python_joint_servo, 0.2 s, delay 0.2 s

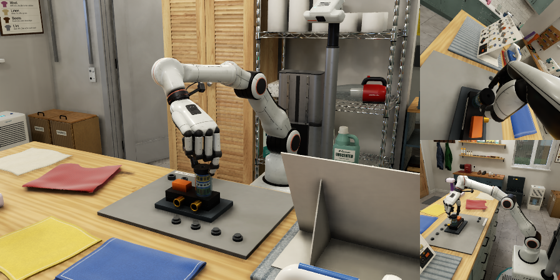R joints 13 35 48 2 109 -114, 717 -14 154, 2 0 -100, 38 92 1, 36, tips 22 27 176, 21 107 178, 9 62 105, -14 57 94, -31 55 84. Torso joints 376. Base. Camera 1719 571 578, -84 -47 -29, -48 88 -2
arm.servo_j([0.231, 0.608, 0.835, 0.030, 1.899, -1.983])
arm.gripper.move(0.036)
arm.move_thumb(0.022, 0.027, 0.176)
arm.move_index(0.021, 0.107, 0.178)
arm.move_middle(0.009, 0.062, 0.105)
arm.move_ring(-0.014, 0.057, 0.094)
arm.move_little(-0.031, 0.055, 0.084)
torso.move(0.376)
base.move(0.000, 0.000, 0.000)

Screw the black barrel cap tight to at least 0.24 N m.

arm.servo_j([0.231, 0.641, 0.786, 0.002, 1.958, -2.017])
arm.move_thumb(0.021, 0.028, 0.176)
arm.move_little(-0.030, 0.056, 0.084)
